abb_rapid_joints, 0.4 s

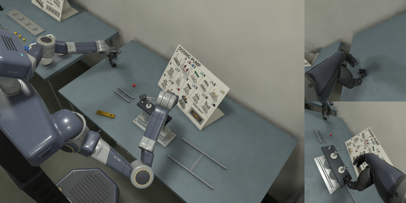R joints 63 62 -57 95 69 -85 -13, 516 -299 1114, 0 0 -100, 87 50 -1, 56, tips 15 11 124, 24 82 125, 7 83 125, -10 40 66, -21 39 59. L joints 29 75 -105 44 53 -48 67, 696 308 919, 0 0 -100, -87 -50 0, 44, tips 15 -17 124, 24 -76 125, 6 -76 125, -10 -40 66, -21 -39 60. Torso joints 690. Base. Camera -63 -744 2123, 45 41 -79, 67 -74 0
T_ROB_R: MoveAbsJ [62.9,61.8,-57.0,94.9,68.7,-85.4,-13.0], vmax, fine, tool0;
T_ROB_R: g_MoveTo 56.0;
T_ROB_R: Set_thumb [15.3,11.4,124.4];
T_ROB_R: Set_index [24.1,82.3,125.2];
T_ROB_R: Set_middle [6.6,82.5,125.2];
T_ROB_R: Set_ring [-9.7,40.1,66.0];
T_ROB_R: Set_little [-21.0,39.2,59.4];
T_ROB_L: MoveAbsJ [28.9,74.7,-104.6,44.1,52.8,-47.9,67.1], vmax, fine, tool0;
T_ROB_L: g_MoveTo 43.9;
T_ROB_L: Set_thumb [15.2,-17.1,124.5];
T_ROB_L: Set_index [23.9,-75.9,125.1];
T_ROB_L: Set_middle [6.4,-76.1,125.3];
T_ROB_L: Set_ring [-9.9,-39.9,66.1];
T_ROB_L: Set_little [-21.5,-38.7,59.6];
Set_torso [689.9];
Set_base [0.0,0.0,0.0];

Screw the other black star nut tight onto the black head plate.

T_ROB_R: MoveAbsJ [62.9,61.8,-57.0,94.8,68.7,-85.4,-13.0], vmax, fine, tool0;
T_ROB_R: g_MoveTo 56.4;
T_ROB_R: Set_thumb [15.2,11.7,124.4];
T_ROB_R: Set_index [24.0,82.5,125.2];
T_ROB_R: Set_middle [6.6,82.7,125.2];
T_ROB_R: Set_ring [-9.8,40.0,65.9];
T_ROB_R: Set_little [-21.4,39.2,58.7];
T_ROB_L: MoveAbsJ [26.8,71.2,-104.3,39.2,51.4,-44.7,67.3], vmax, fine, tool0;
T_ROB_L: g_MoveTo 43.7;
T_ROB_L: Set_thumb [15.4,-16.9,124.5];
T_ROB_L: Set_index [23.9,-76.0,125.1];
T_ROB_L: Set_middle [6.4,-76.2,125.2];
T_ROB_L: Set_ring [-10.0,-39.8,66.1];
T_ROB_L: Set_little [-21.2,-38.7,59.7];
Set_base [-0.1,0.1,0.0];
